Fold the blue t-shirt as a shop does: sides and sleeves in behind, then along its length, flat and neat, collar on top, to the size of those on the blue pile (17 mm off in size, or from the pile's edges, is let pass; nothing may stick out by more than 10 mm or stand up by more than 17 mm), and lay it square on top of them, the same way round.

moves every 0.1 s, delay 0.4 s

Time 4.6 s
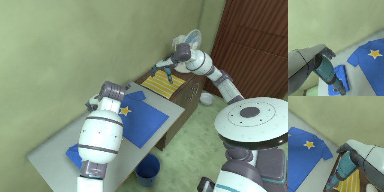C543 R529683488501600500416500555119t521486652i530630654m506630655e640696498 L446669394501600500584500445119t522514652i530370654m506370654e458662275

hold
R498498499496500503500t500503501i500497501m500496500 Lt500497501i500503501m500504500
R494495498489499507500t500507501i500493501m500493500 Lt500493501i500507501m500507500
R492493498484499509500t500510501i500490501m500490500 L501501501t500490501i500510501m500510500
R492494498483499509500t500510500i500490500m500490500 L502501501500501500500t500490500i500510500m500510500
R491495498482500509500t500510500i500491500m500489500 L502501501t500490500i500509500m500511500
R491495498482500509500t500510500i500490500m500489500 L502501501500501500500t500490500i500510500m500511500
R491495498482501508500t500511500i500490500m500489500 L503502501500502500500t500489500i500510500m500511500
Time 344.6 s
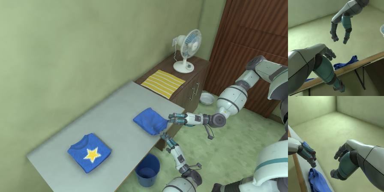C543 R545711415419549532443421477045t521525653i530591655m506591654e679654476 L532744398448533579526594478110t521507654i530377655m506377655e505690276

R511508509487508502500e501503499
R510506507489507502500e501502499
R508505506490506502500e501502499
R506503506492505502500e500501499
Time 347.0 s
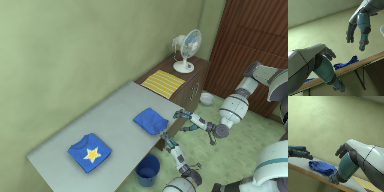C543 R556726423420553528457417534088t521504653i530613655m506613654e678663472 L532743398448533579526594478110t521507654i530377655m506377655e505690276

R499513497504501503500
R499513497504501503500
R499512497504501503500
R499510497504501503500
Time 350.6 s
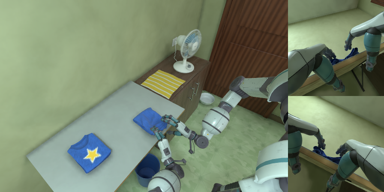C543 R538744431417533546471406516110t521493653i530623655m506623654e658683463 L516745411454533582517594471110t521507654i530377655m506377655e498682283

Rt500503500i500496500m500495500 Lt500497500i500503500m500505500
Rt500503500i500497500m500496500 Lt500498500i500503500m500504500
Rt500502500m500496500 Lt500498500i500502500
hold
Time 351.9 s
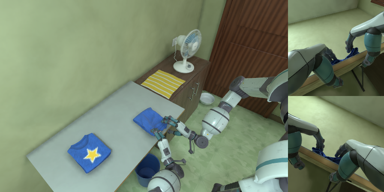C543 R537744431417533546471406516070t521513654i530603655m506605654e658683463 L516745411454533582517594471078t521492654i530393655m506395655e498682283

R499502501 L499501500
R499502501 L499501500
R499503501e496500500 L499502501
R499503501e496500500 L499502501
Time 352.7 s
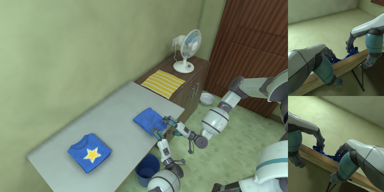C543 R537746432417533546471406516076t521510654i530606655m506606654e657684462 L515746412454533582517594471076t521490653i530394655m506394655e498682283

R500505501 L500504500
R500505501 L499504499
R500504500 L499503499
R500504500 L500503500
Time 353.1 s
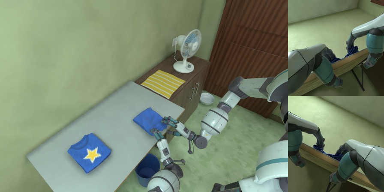C543 R537747432417533546471406516076t521510654i530606655m506606654e656684462 L515747412454533582517594471076t521490653i530394655m506394655e498683284

hold
L500501500
hold
hold
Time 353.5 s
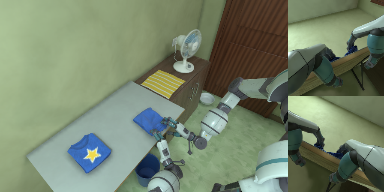C543 R537749432417533546471406516076t521510654i530606655m506606654e656685461 L515748411454533583517594471076t521490653i530394655m506393655e499683284

hold
Lm500501500
R500501500 L500501500
R500502500 L500502500
R500502500 L500502500
R500502500 L500502500
hold
R500502500 L500502500
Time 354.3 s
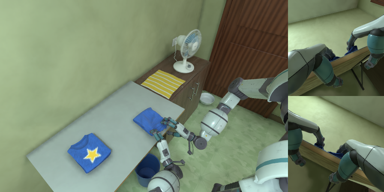C543 R537749432417533546471406516076t521510654i530606655m506606654e656685461 L515749411454533582517594471076t521490653i530394655m506393655e499684284

L500502501
R500502500m500499500 L500502501
R499502500 L500502500i500501500m501502500
R499502500 L500502500
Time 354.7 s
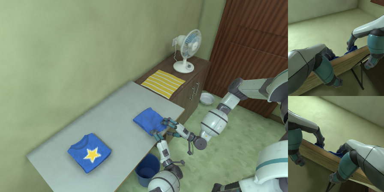C543 R537750432417533546471406516076t521510654i530607655m506607654e655686461 L515750411454533582517594471076t521490653i530393655m506393655e499684284

R500502500 L500503500500500500500
R500500500i500499499 L500500500
hold
Rm500498500 Li500502499m500504499
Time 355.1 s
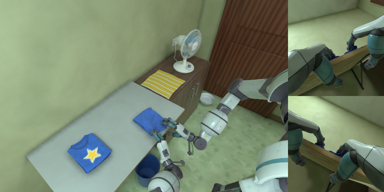C543 R537751432417533546471405516077t521510654i530607655m506607654e655686460 L515750411454533583517594472077t521490653i530393655m506393655e500685284

hold
Rm500497500
Ri500499501 Li501502500m499503500
hold
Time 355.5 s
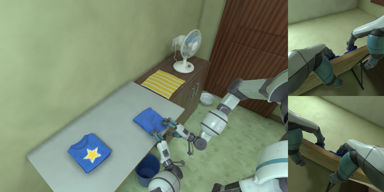C543 R537751432417533546471405516077t521510654i530606654m506607654e655686460 L515750411454533583517594472077t521490653i530393655m506392655e500685284

R500501501 L499501500
L499502500
R500502500 Li500501501
R499503500 L500503500
Li499502501
Ri499499500 Lm501504500
Li499503500
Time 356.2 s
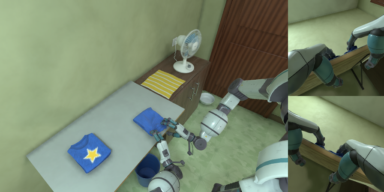C543 R537751432417533546471405516076t521509654i530606655m506607655e655686460 L515750411454533583517594472076t521490653i531394654m505393654e500685284

Rm500497500
Lm500505500
Rm500496500
Ri500498499 Li500503500
R500501500 L500502500m500506500
R501501500 L501502499m500506499
R502502499i501499500m500496499 L503502498
R503502498499499500500 L504502498500499500500
R504501497 L504502497
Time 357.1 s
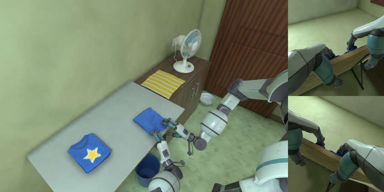C543 R537751432417532546472405516077t521509654i529606654m506607655e655686460 L515751411454533583517595472076t521490653i530393655m506393655e500685284

R504501498 L504502497i500504500
R504501498500499500500i500498501m500495500 L505502496499499500500m501506499
R504501497 L505502496
R504501497500499499500 L506502496500499499500
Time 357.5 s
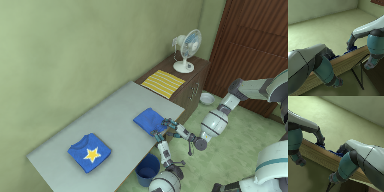C543 R538751432417533545472405516077t521509654i530607654m506607654e656686460 L516751411453532582517595473076t521490653i530393655m505393655e501686284

R505502497 L506502496500499499500
R505502497500499500500 L506502496
R505502496500498500500 L505502496499499500500
R505502496 L506502495i500504500
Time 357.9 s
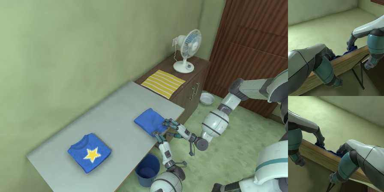C543 R539751430416533544471405516077t521509654i530606655m506607655e657686460 L518751409452532582517595472076t521490653i530394655m506394654e501686283

R505501496499499500500m500494499 L506502495500499500500i500504499
R505502496499499500500i499497499 L506502495500498500500e502502501
R505502497500498500500m501494499 L506502496m500506500e502502501
R505502497 L506502496
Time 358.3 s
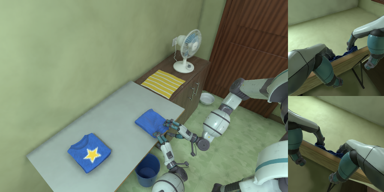C543 R541751429416533543471405515077t521509654i530607655m505607655e658686461 L520751408451533581518594472076t521490653i530394655m506394654e502688282

R505502497i500498500 L506502496500499500500
R505502496499499500500 L506502496
R505502496 L506502496499499500500i499502501
R505502497500499499500i500498501 L505502496499499499500m500505499
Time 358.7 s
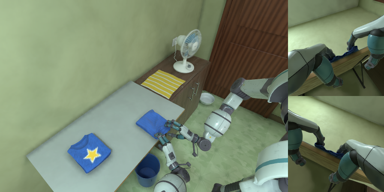C543 R543751428415532541471405514076t521509654i529606654m506606654e659685461 L522750406450532580518595473075t521490653i530394654m506394654e503688282

R504502497500499499500m500495500 L505502496500499499500
R504502497500498500500 L505502496500499500500
R504502497 L505502496500499500500i500503500m500505499
R504501498 L504501497
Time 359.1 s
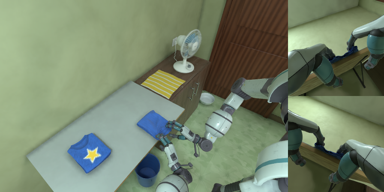C543 R545751426414533540471405515076t521509654i529606654m506606654e660685461 L524751404448533579518595473076t521490653i530394654m506394655e504689281

R503501498 L504502497
R503502498m500494499 L503502497500499500500
R503502498500499500500 L503502497
Ri501498499 Lm500505500
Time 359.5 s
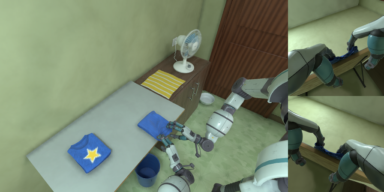C543 R546751425414532539471405514077t521509654i530607655m506607655e661685461 L526751403447532579519595474076t521490653i529394655m506394654e505691280

Li501502500
R500502500499500499500m499495499
hold
Li500501500
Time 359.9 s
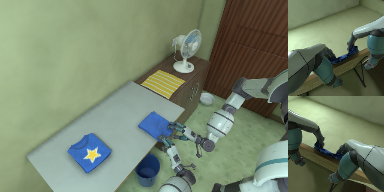C543 R547751425413532538471405513076t521509654i530606655m506606654e662685461 L528751402447532578519595474075t521490653i529395655m506394654e506691279

Ri500498501m500495500
Rt500499499i499496500m500497500 Lt500499500i500502500m500503500
R501502499t500503499i499494500m501499500 L500501500t500496500i500505500m500501500
R502501499t500504500m501500500 L501500499m500501500
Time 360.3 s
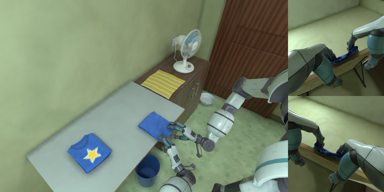C543 R547751425413533538470406513076t521509654i530606655m505606654e662684461 L528751402446532578519595474075t521490653i530395655m506394655e506692279

R502500499t500506500i500499500e498499501 L501500499t500496500i500505500m500501500
R502499498t500505500 L501499499t500496500i500505500m500501500
R501499498t500504500m499500500 L501498499t500496500i500505500
R501498498t500504500 L501497499t500496500i500505500
R501497498t500504500 L502497499t500497500i500505500e497497501
R501497499 L501497499t500497500i500505500
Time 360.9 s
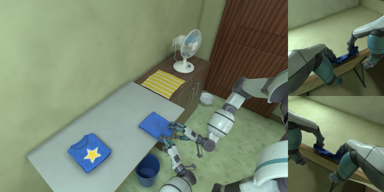C543 R548751424414533538470406514071t521514653i530604654m506607654e662684462 L528750401447532578519595474070t522486653i530398655m506393655e506692279

R500498500t500503500m501500500 L501497500t499497500i500505500
R499497501t500503500 L500498500t499497500i500506500
R500497500 L500498501t500497500i500506500
R500497500t500502500 L499497501t500497500i500506500
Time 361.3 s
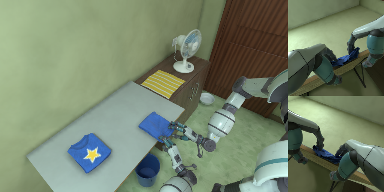C543 R548750423414533538470406514067t522519653i530604654m505608654e662683462 L529749401447532578519595474062t522481653i530404655m506394655e505691278

R500497500t500502500 L500497501t500496500i500506500
R499497501 L500497500i500506500
R499497500t499502500 L500497500t500496500i500506500
R499497500 L499497501t500496500i500506500
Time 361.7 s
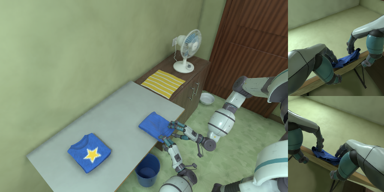C543 R548748424414533538470406514064t522522653i530604654m506608654e663683462 L529748401447532578519595474055t521478653i530411655m506394655e505690278

R499497500t500502500 L499497501t500496500i500507500
R499497501t500502500 L500497501t500496500i500507500
R500497500 L500497501t500496500i499507500
R500497500t500502500 L499497501t500496500i499507500
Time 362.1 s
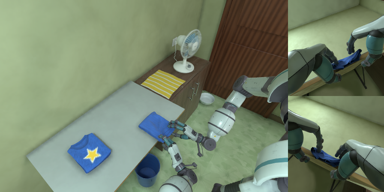C543 R548747424414533538470406514062t521524653i530604654m506608654e663682463 L528746401447532578519595474048t521474654i530418655m506394655e504690278

R499497500 L499497501t500496500i500508499
R498497500 L499497501t500495500i500508499
R499497500t500501500 L499497501i500507500
R499497500t500501500 L500497501t500496500i500506500
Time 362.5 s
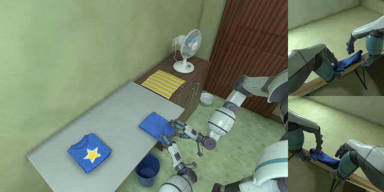C543 R547745424414533538470406514060t521526653i530604654m506608654e663681463 L528745402447532578519595474039t522469654i530426655m506394655e503689278

R499497500 L500497501t500495500i500506499
R499497501t500501500 L499497501t499495500
R499497501t500501500 L499497501t499495500i500503499
R499497501t500502500 L499498500t500494499
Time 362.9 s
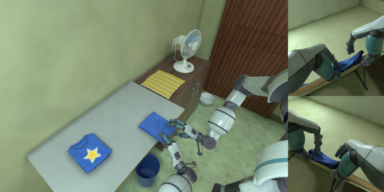C543 R547744424414533538470406514059t522527653i530604654m506608654e664681464 L528743402447532578519595474030t522464654i530434656m506394655e503688278

R499497500 L499498500t500493499
L499497501t500493499e497497502
R500498501t500501500 Lt501495498i500505498m500502499e498497503
Lt502483494i499514495m500506499
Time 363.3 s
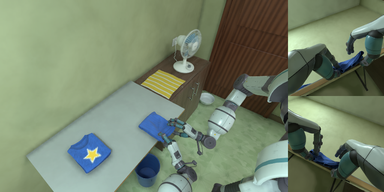C543 R546743424414533538470406514058t522528653i530604654m506608654e664680464 L528742403447532578519595474025t521461654i530437655m506394655e502688277

Rt499501500 Lt503472489i498521491m500510499
Rt499502500 L501500500t504468487i498524489m500510499
hold
Lt508470488m500504499
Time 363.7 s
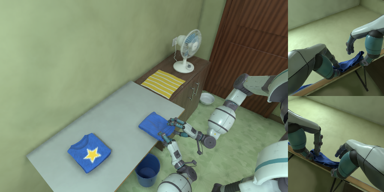C543 R546741425414533538470406514056t522529653i530604654m506608654e664680465 L527741403447532578519595474022t521458654i530437655m506395654e502687278

Rt500502500 Lt509471489
hold
Lt510471489m500502500
Rt500502500
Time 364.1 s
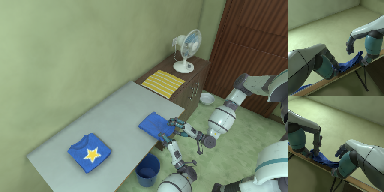C543 R546741425414533538470406514055t521531653i530604654m506608654e664679465 L527741403447532578519595474010t515453652i530439654m506406653e502687278

Lt511473489
Lt511473489m500501500
Rt500502500 Lm500501500
hold
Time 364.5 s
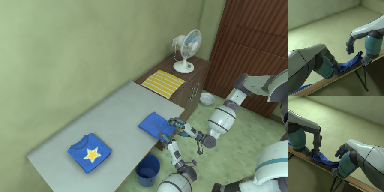C543 R546741425414533538470406514053t521533653i530604654m506608654e664679465 L527741403447532578519595474005t513449651i529439654m506409652e502687278

Lm500501500
Rt500501500
Rt500501500
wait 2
Rt500501500
hold
Rt500497500i500499500
Rt500504498i500494500m500497500
Rt500498500i500498500m500498500
Rt499500500i500496500m500495500
Ri500495500m500495500
Rm500495500
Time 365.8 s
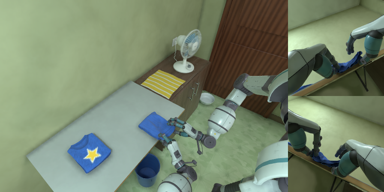C543 R546741425414533538470406514050t522535653i530603654m506608654e664679465 L527741403447532578519595474003t512448650i529439654m506410652e502687278

Ri500495500m500495500
Ri500495500m500495500
Rt500501500m500495500
Ri500496500m500495500
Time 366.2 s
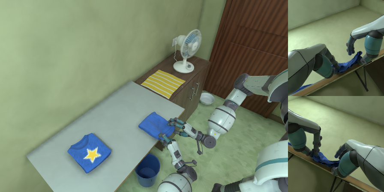C543 R546741425414533538470406514043t521536653i530597654m506602654e664679465 L527741403447532578519595474003t512448650i529439654m506410652e502687278

Ri500496500m500495500
Rt500501500i500496500m500495500
Ri500496500m500495500
Rt500502500i500496500m500495500
